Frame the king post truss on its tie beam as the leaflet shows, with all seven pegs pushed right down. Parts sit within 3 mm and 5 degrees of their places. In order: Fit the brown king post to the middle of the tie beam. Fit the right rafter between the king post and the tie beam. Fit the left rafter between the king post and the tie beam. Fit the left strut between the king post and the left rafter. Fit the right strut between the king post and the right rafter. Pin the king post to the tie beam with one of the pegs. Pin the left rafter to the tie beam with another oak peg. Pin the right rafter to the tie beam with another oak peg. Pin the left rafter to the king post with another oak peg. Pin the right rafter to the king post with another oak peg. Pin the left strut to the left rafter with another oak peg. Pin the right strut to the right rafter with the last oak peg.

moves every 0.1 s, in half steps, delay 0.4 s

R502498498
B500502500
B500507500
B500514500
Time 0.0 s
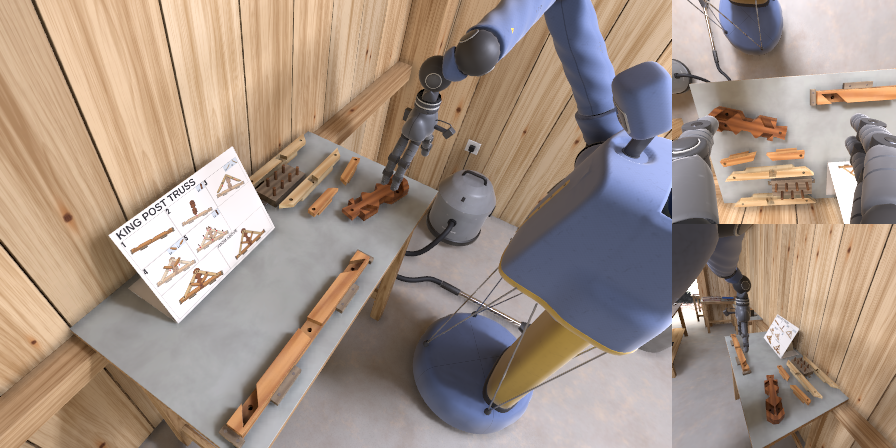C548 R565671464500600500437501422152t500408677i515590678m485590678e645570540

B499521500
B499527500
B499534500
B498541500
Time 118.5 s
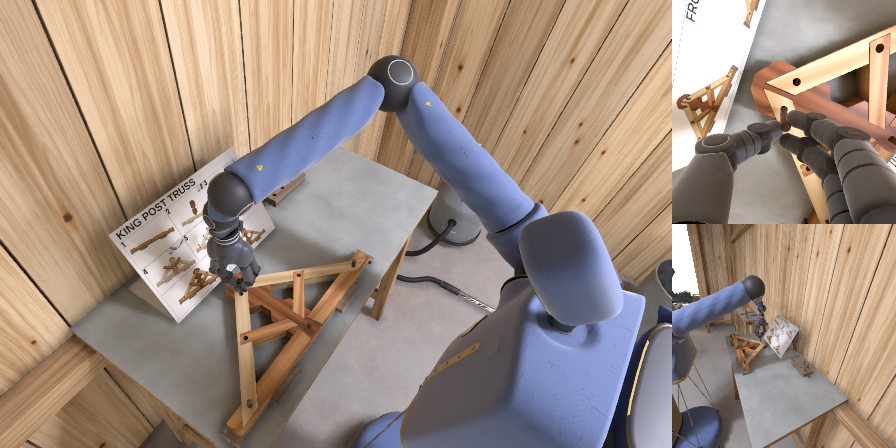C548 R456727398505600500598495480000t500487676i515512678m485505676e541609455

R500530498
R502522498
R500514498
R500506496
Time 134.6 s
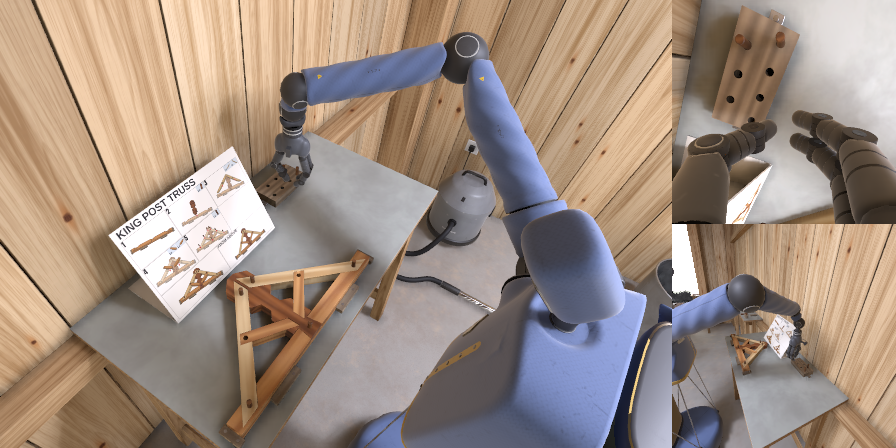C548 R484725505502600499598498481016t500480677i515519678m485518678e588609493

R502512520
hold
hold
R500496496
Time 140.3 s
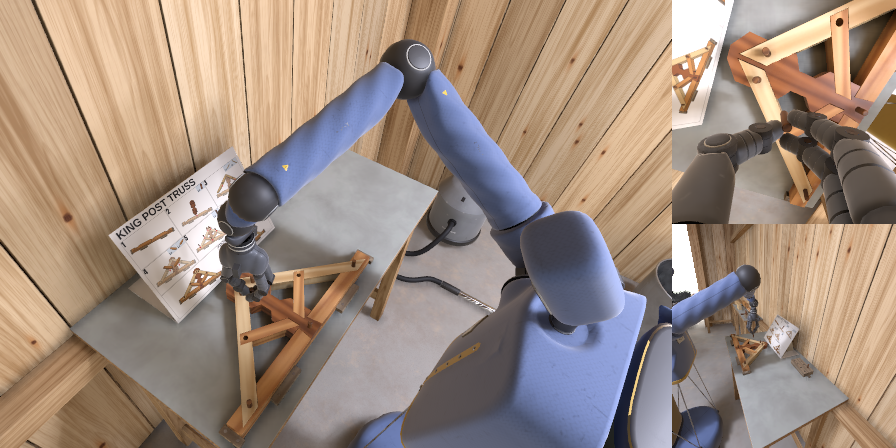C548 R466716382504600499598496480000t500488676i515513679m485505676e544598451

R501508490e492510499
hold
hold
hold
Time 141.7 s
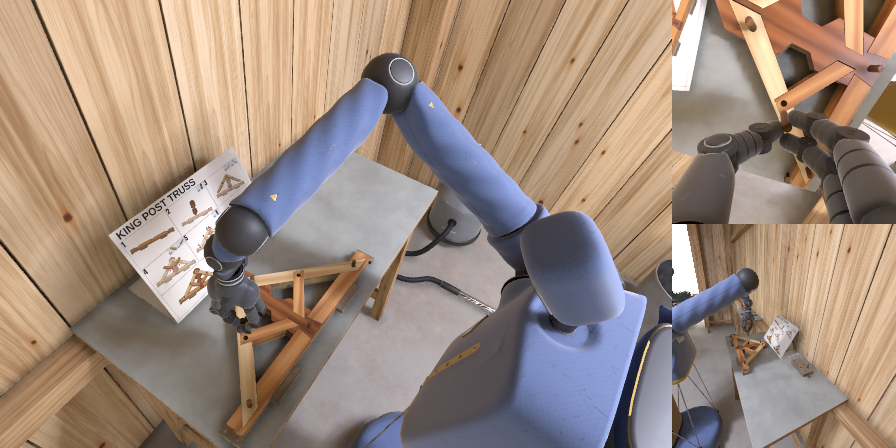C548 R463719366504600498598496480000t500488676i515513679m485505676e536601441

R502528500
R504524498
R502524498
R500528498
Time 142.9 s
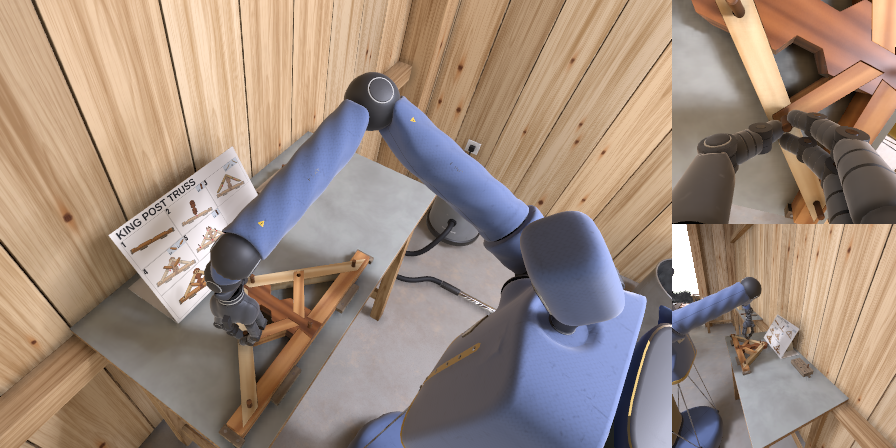C548 R464737367507600500598493480000t500488676i515513679m485505676e529612440

Rt500503499i500491496
Rt500501500i500497499
Rt500499500i500501500m500501500
Rt500498500i500502500m500503500
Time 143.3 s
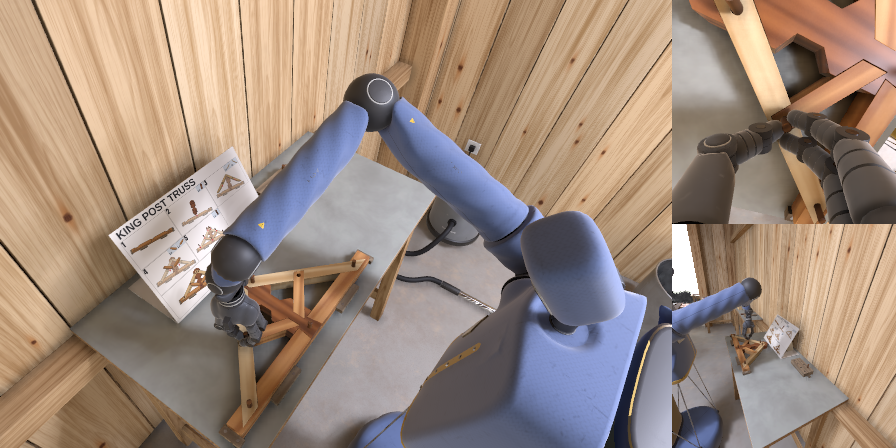C548 R464738367507600500598493480000t500488676i515513679m485505676e528612440

Rt500497500i500503500m500504500
Rt500496500i500504500m500505500
Rt500493500i500505499m500509501
Rt500492500i500503499
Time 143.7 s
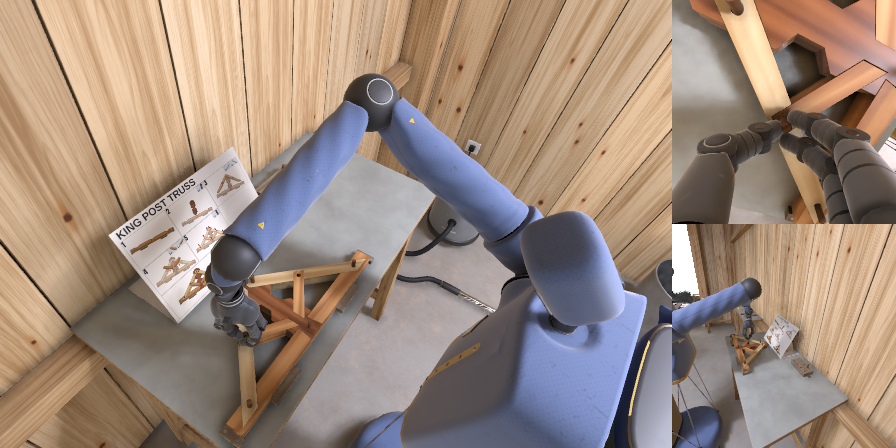C548 R464738367507600500598493480000t500487677i515514679m485505676e528612440

Rt500492500i500501499m500507501
Rm500504502
Rt500499501m500502501
Rt500502500
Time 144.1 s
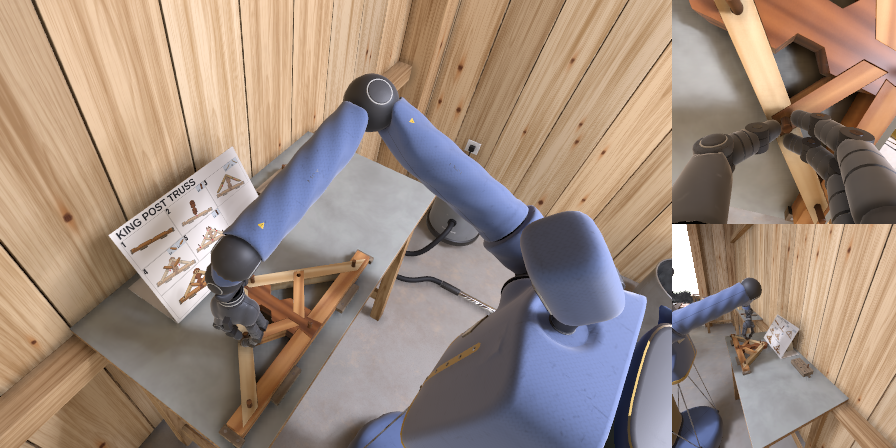C548 R464738367507600500598493480008t500484676i515518679m485511676e528612440

Rt500503500
hold
Rt500502500m500501500
hold
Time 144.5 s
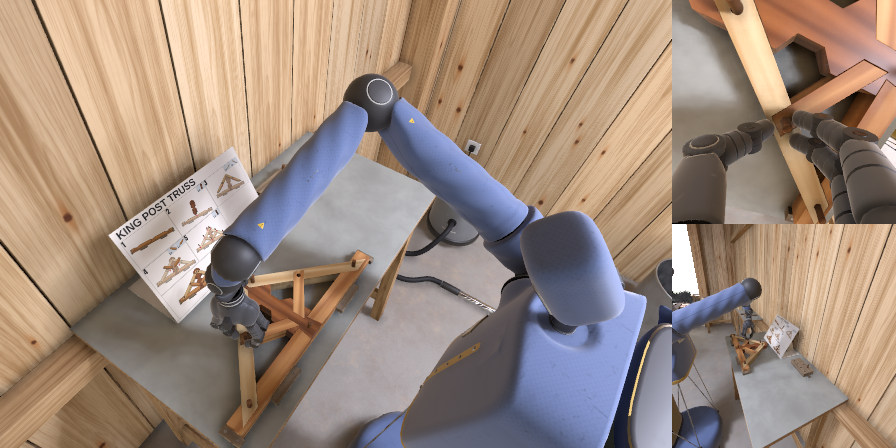C548 R464738367507600500598493480019t500477676i515519678m485518678e528612440

R500496498
R500486498
R502470500e510482497
R507454515e523470508
R510444537
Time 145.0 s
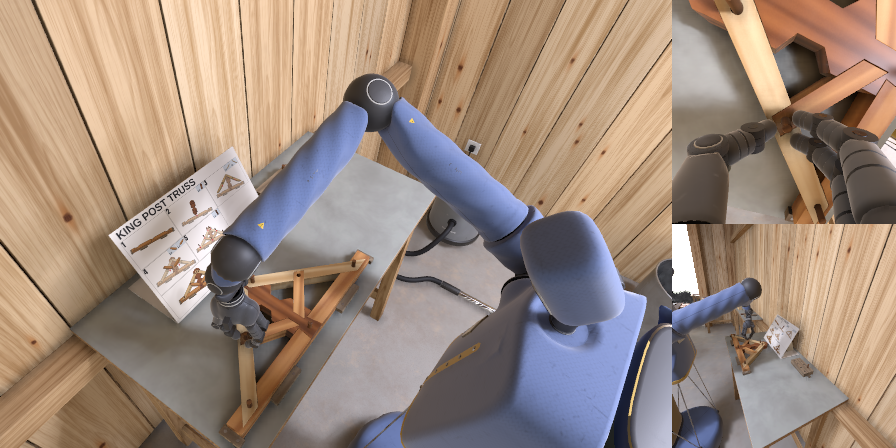C548 R464738367507600500598493480016t500480676i515519678m485518678e528612440

R519454574
R528474605500500502500
R530488621e567488581
R532494626
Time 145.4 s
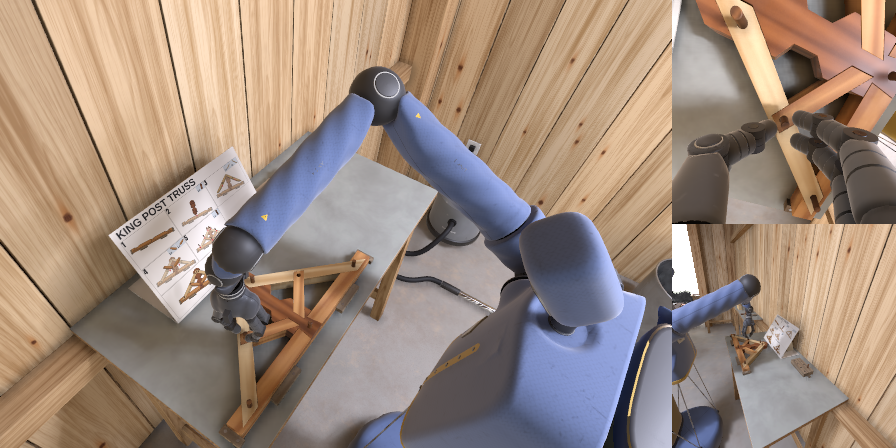C548 R464731369507600501598493480016t500480676i515519678m485519678e531608441

R530494623
R529496619502500502500
R526496621e566498561
R524496625e563498554
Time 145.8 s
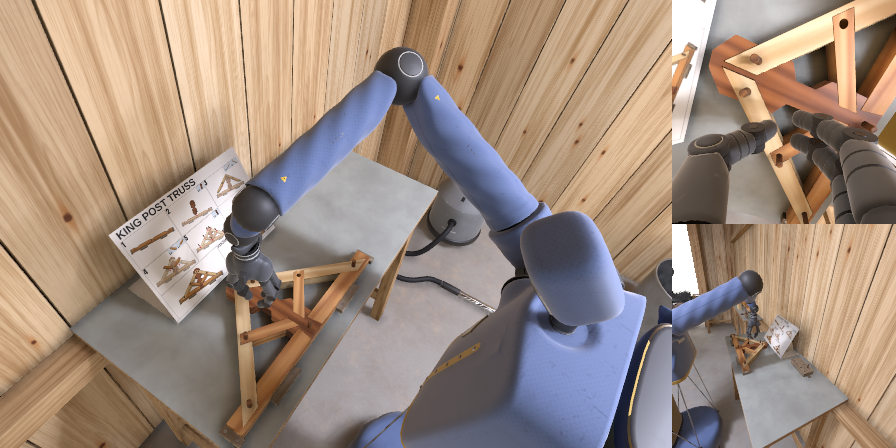C548 R470727392506600500598494480016t500480676i515519678m485519678e544604455

R520496627e561502552
R516498626502500502500e558506548
R512498626e552506541
R510496624e547506537
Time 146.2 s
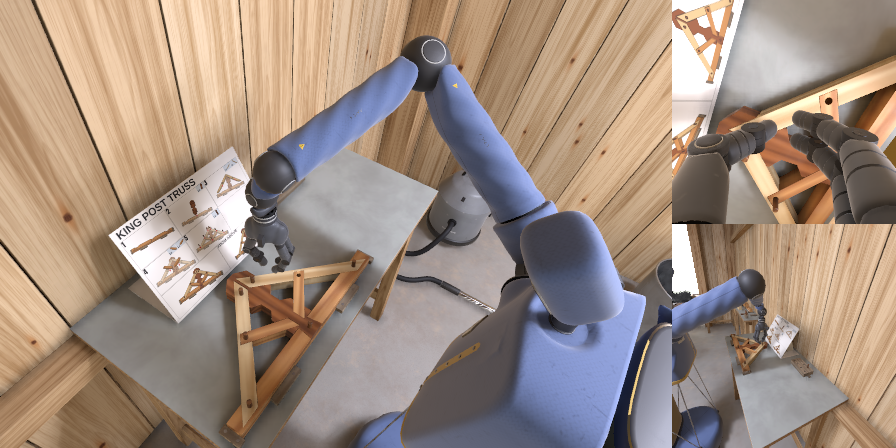C548 R476726419505600500598495480016t500480676i515519678m485519678e559603470

R506494623502500502500e539508530
R502494625e534510525
R498496626e524512520
R494496626502500502500
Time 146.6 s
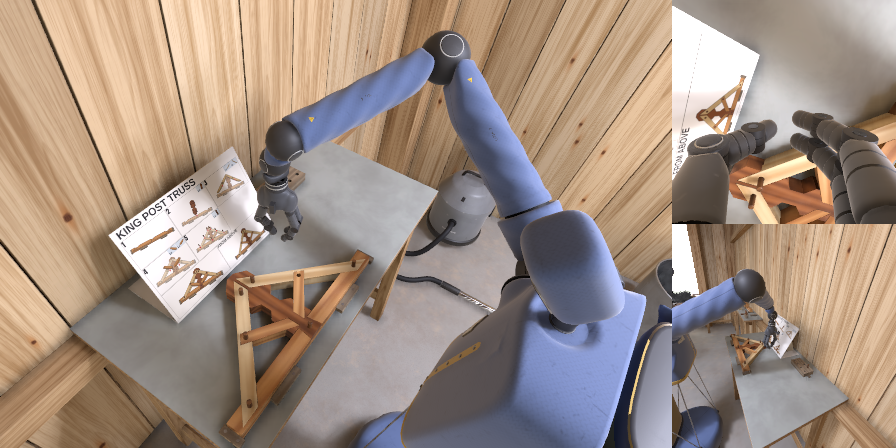C548 R479726447504600499598496480016t500480676i515519678m485519678e573603481

R490496624
R486496623
R484494625504500502500
R484496621
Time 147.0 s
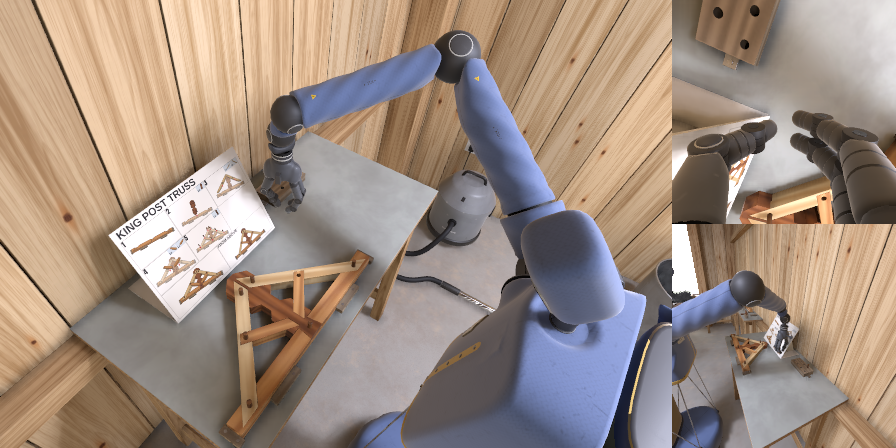C548 R479726472503600499598497481016t500480676i515519678m485519678e581605487

R485498611
R486500599502500502500e475544512
R489502577
R492508562
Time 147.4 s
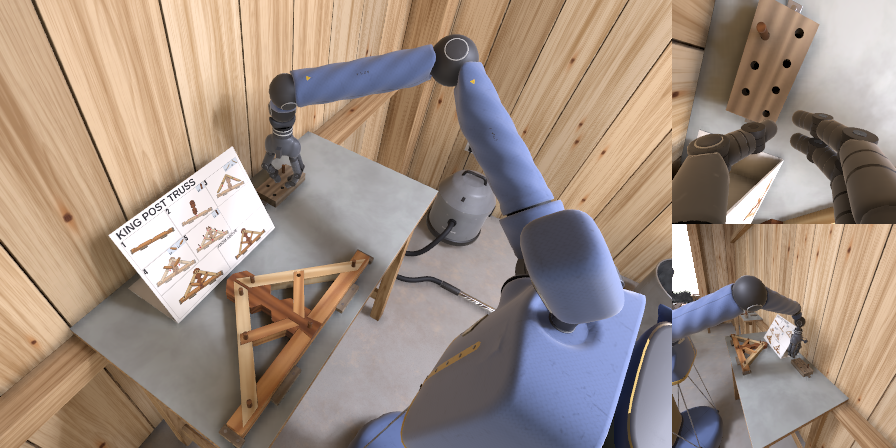C548 R476725503502600499598498480016t500480676i515519678m485519678e581608489

R494510538504500502500
R496512518
R499506506
hold
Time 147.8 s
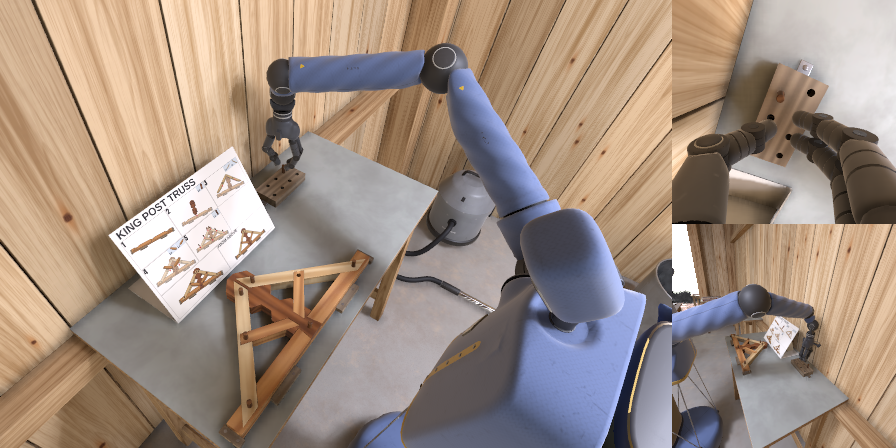C548 R473726524501600499598499480016t500480676i515519678m485519678e577615491

hold
hold
hold
hold
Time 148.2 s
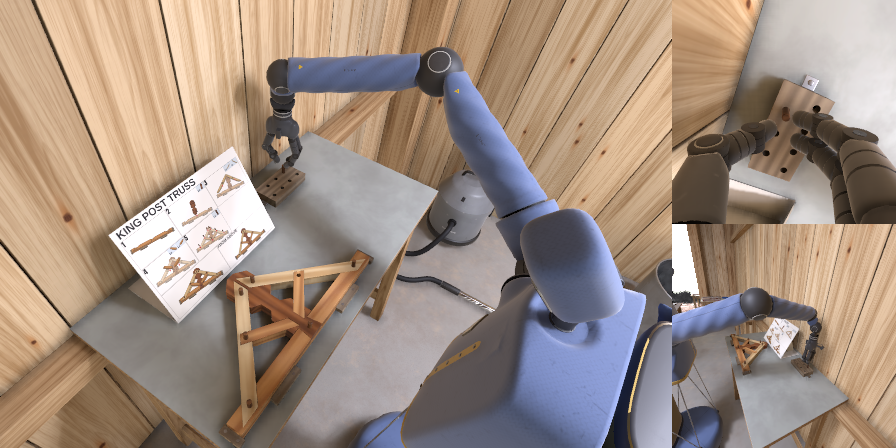C548 R472729528500600500598500480016t500480676i515519678m485519678e575617491

R500494496
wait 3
R502506496
R502516496
R500526496
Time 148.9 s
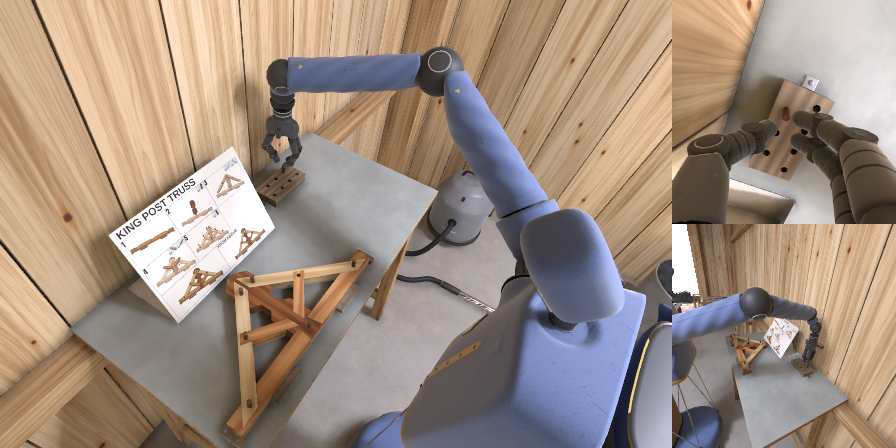C548 R472728528500600500598500480016t500480676i515519678m485519678e576617491

R500528496t500504500i500496500m500496500
R500524496i500495500m500495500
R500514496t500505500m500495500
R500504496t500505500i500495500m500495500
Rt500505500i500495500m500495500
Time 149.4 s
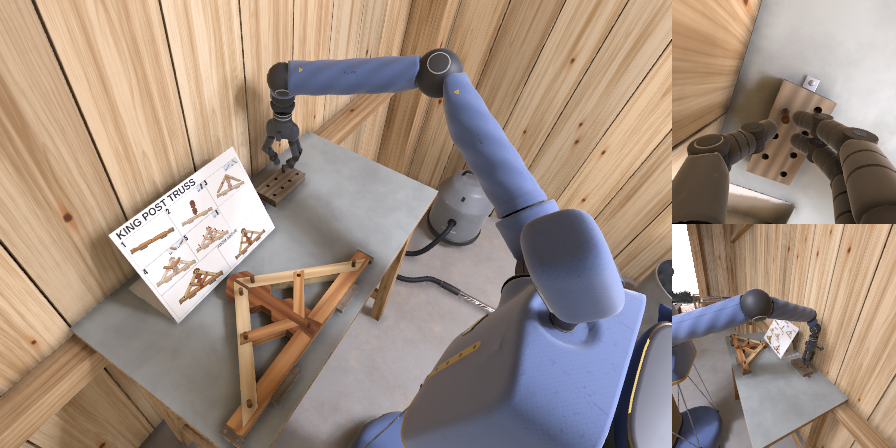C548 R473732528500600500598500480016t500480676i515519678m485519678e575619492

Rt500499500i500499500m500495500
Rt500499500m500495500
Rt500503499i500497499m500499499
Rt500508497i500495498m500498498
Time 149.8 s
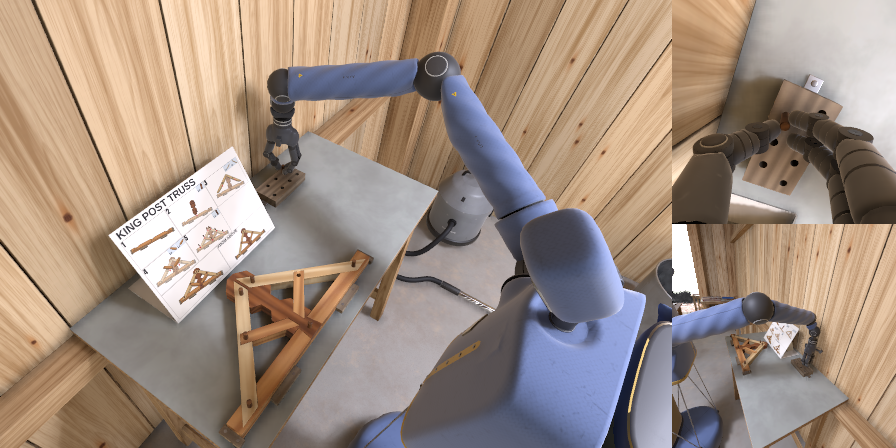C548 R473736528500600500598500480006t500485676i515514678m485514678e575621493

Rt500510496i500493497m500497497
Rt500508497i500492497
R500494496m500498499
R500482496t500506498
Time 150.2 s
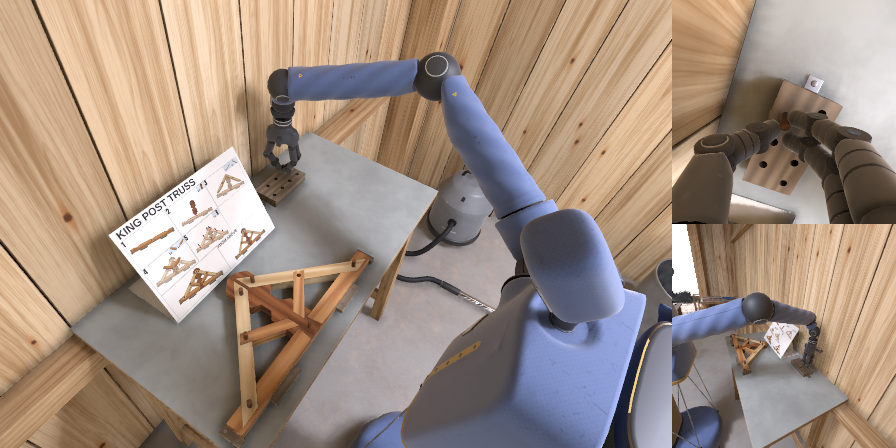C548 R473736528500600500598500480004t500485677i515514678m485509678e575621493

R500468496
R500444496
R501426486
R509424451500500498500
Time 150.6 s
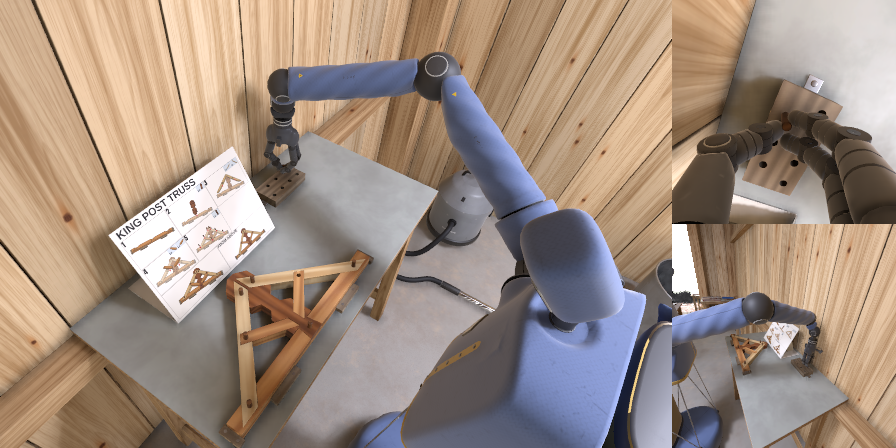C548 R473736528500600500598500480000t500489676i515514678m485506675e575621493

R517434411
R523460386e529464495
R524480376500500498500
R524494374
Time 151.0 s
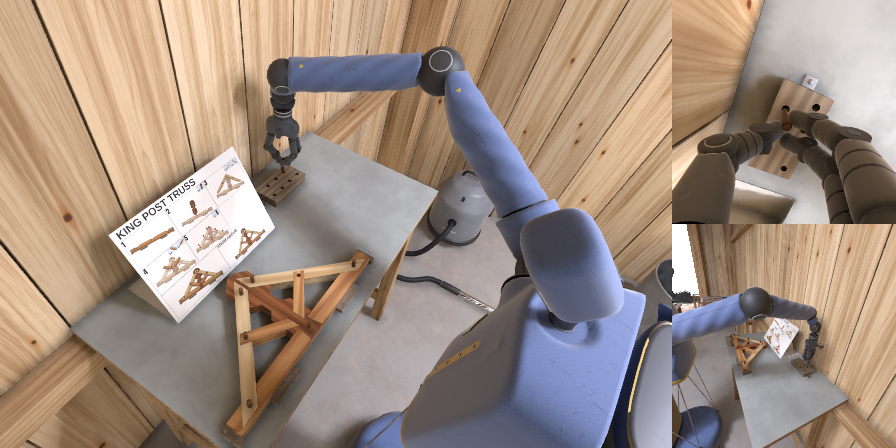C548 R473726527500600500598500480000t500489676i515514678m485506675e577616491

R525498370
R525498370498500498500
R525498370e497488492
R525498366498500498500
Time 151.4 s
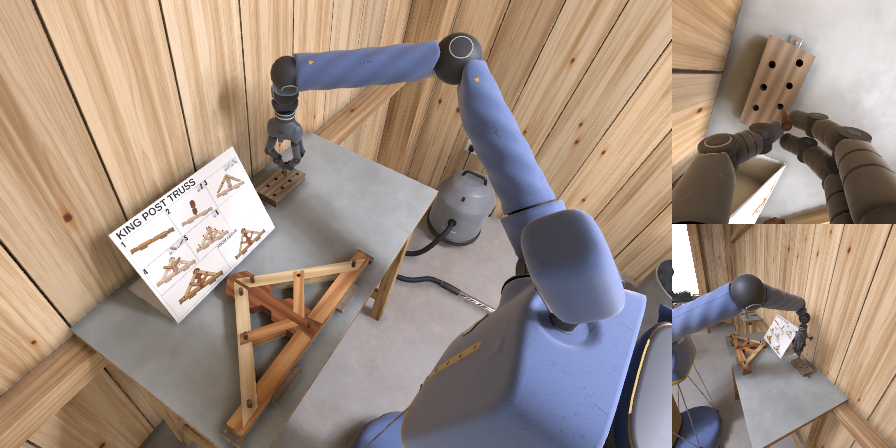C548 R476717508500600501598500481000t500489676i515514678m485506675e584606490

R525496368500500498500
R523496368
R523498368498500498500
R525498370e472492479
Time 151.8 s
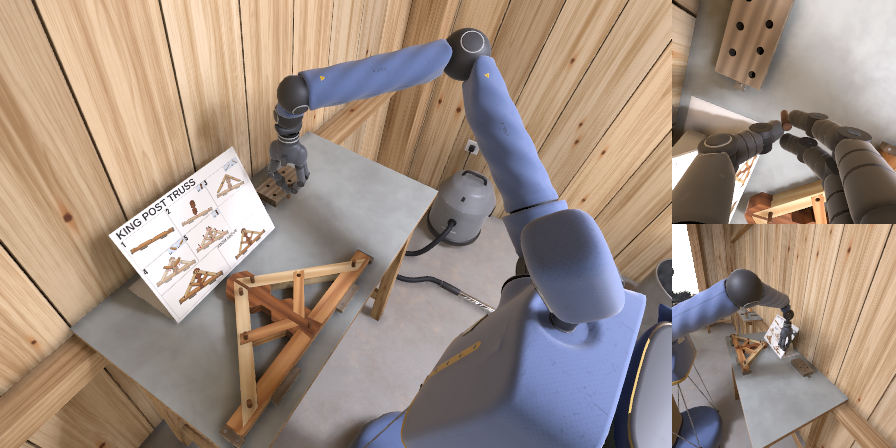C548 R482716478501600502598500480000t500489676i515514678m485506675e587603489

R524498372498500496500e468490475
R522500380e464494474
R520502393e466500479
R517506411e471502485
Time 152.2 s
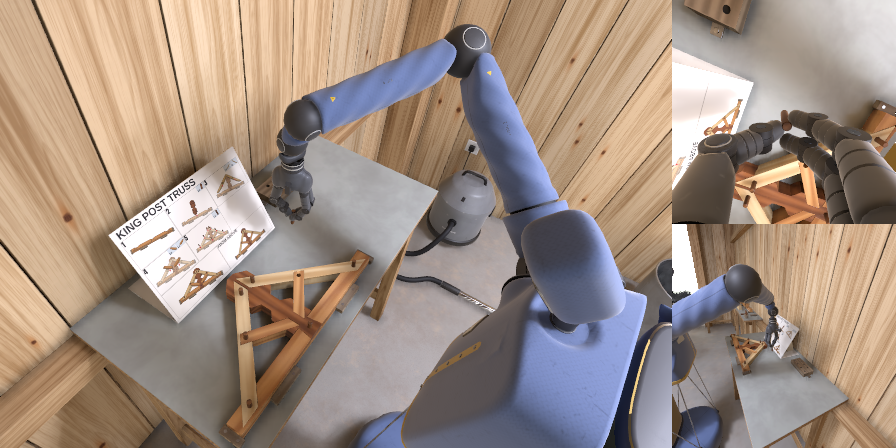C548 R488716451501600503598499480000t500489676i515514678m485506675e584600486

R513510433
R508512455
R504512474
R501508488
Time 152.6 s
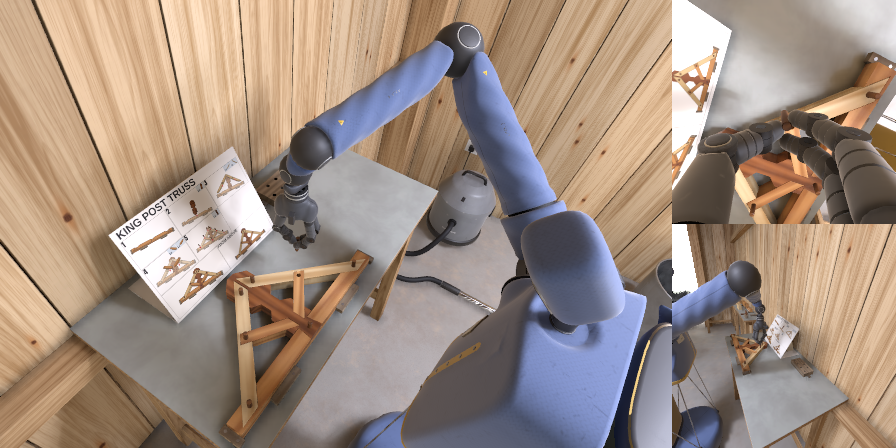C548 R492716426503600504598498481000t500489676i515514678m485506675e577597480

R501502494
hold
hold
R500516498500500498500
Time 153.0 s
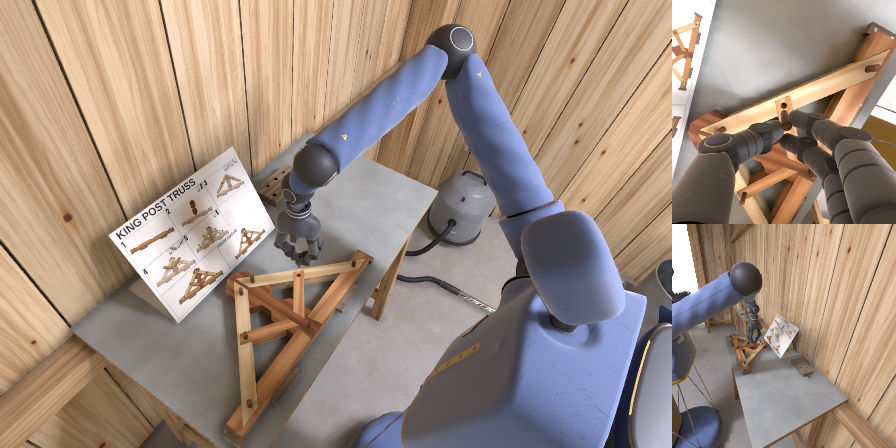C548 R494718416503600503598498480000t500489676i515514678m485506675e573598478

R498532502499500494500t500505498i500490496
R498538502
R498534500
R502528498
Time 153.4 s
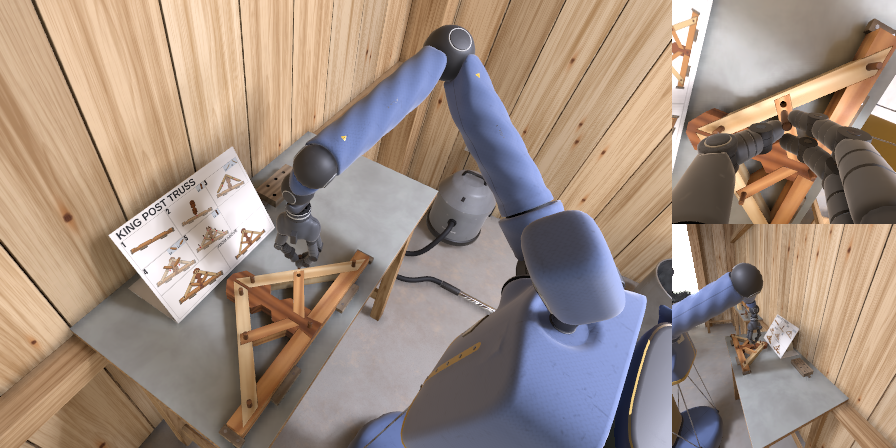C548 R494719416503600503598497481000t500489676i515514678m485506675e573599478

R502524496
R500524496
R500528498e490516503
R500530498
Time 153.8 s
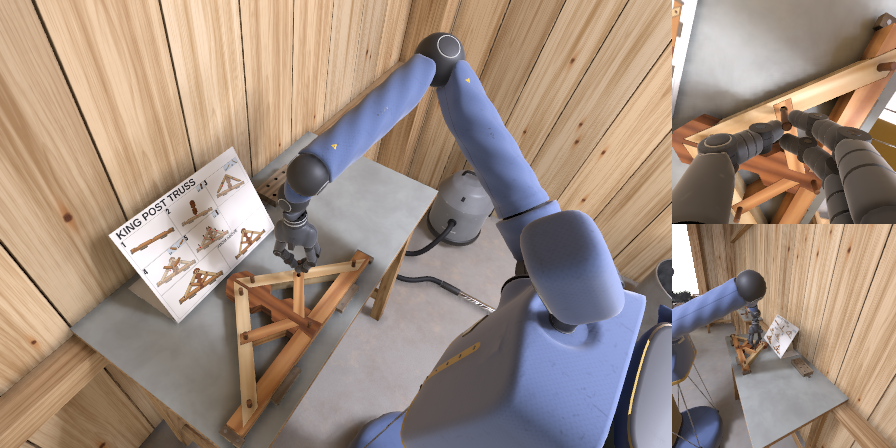C548 R494728416506600502598494481000t500489676i515514678m485506675e569604479

R500528498
R500522498
R500514496
R500506496
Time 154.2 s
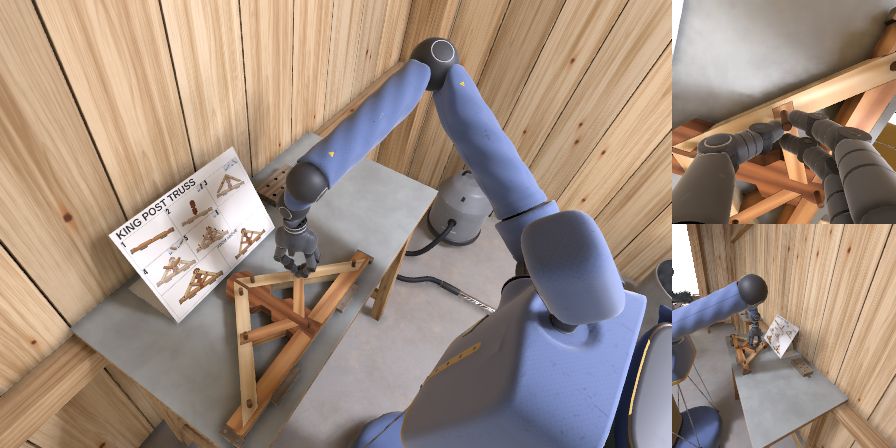C548 R494734416506600502598494481000t500489676i515514678m485506675e567607480

R500502496
hold
hold
R500498498
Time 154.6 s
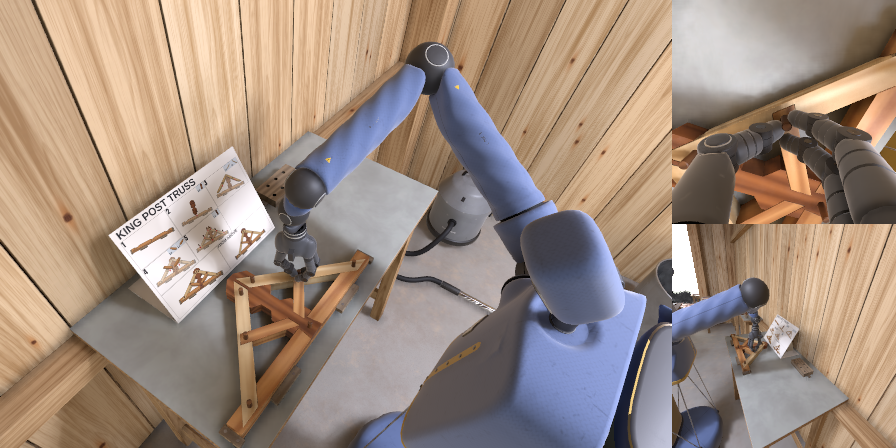C548 R494738416506600502598495481000t500489676i515514678m485506675e565610480

hold
hold
hold
hold
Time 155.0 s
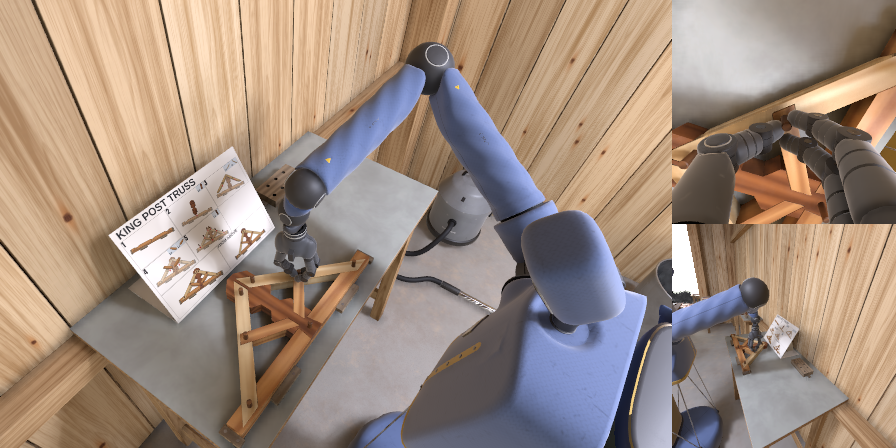C548 R494738416506600502598495481000t500489676i515514678m485506675e565610480

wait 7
Rt500504498i500493497
Rt500501499i500497499
Rt500499500i500501500m500501500
Rt500498500i500502500m500502500
Rt500497500i500503500m500504500
Rt500496500i500504500m500505500
